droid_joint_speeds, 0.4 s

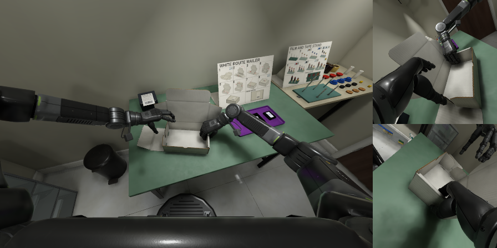R joints 47 34 -60 79 92 -69 -69, 448 -120 27, -1 4 -100, -12 99 4, 3, tips 16 38 123, 20 57 125, 5 55 125, -13 52 121, -28 54 109. L joints 105 44 -144 105 63 20 22, 450 108 142, 17 -41 -90, -39 81 -44, 95, tips 15 9 124, 21 -100 126, 4 -102 125, -12 -103 122, -27 -98 105. Torso joints 357. Base. Head 0 52. Camera 71 0 642, 62 0 -79, 0 -100 0

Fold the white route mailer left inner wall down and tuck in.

[-0.01, -0.01, -0.01, -0.03, 0.00, 0.01, -0.02, 1.00, 0.000, 0.000, 0.000, 0.000, 0.000, 0.000, 0.000, 0.000, 0.000, 0.000, 0.000, 0.000, 0.000, 0.000, 0.000, -0.27, 0.32, 0.06, -0.45, -0.87, 0.72, 0.47, 0.02, 0.000, 0.000, 0.000, 0.000, 0.000, 0.000, 0.000, 0.000, 0.000, 0.000, 0.000, 0.000, 0.000, 0.000, 0.000, 0.011, 0.000, 0.000, 0.000, 0.00, 0.00]
